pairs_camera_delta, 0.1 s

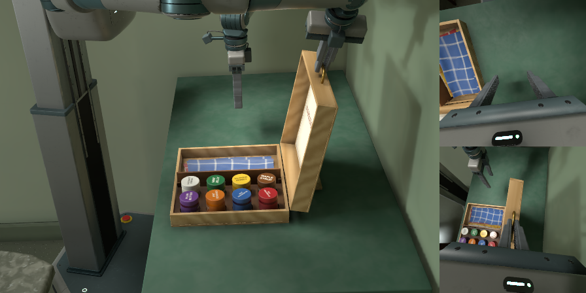R 250 -197 1429, -7 50 86, 100 8 4, 8. L 57 -152 1808, 5 85 53, 1 -53 85, 80. Base. Camera 1751, -5 -85 -52

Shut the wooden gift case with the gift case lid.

R: position x=-11 y=-2 z=-2 rotation rx=-0.1 ry=+0.2 rz=-0.3 grip=-2 | L: position x=+0 y=+0 z=+0 rotation rx=+0.0 ry=+0.0 rz=+0.1 | base forward=+0 left=+0 turn_left=+0.0
